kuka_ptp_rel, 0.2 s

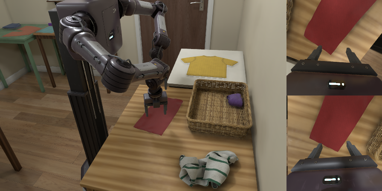R joints 72 35 -106 109 -63 -17 47, 346 -77 94, -5 13 -99, 92 38 0, 82. L joints 63 57 -104 125 -58 -31 81, 296 157 95, 5 -13 -99, -92 -38 0, 82. Torso joints 815. Base. Camera 621 -984 820, -29 79 -54, 95 30 -8

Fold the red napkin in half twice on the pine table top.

R: PTP_REL {A1 1.15, A2 -3.44, A3 -0.36, A4 -4.60, A5 -0.55, A6 3.28, A7 -8.32}
L: PTP_REL {A1 -1.08, A2 -1.23, A3 -1.07, A4 1.51, A5 0.30, A6 -3.77, A7 10.49}
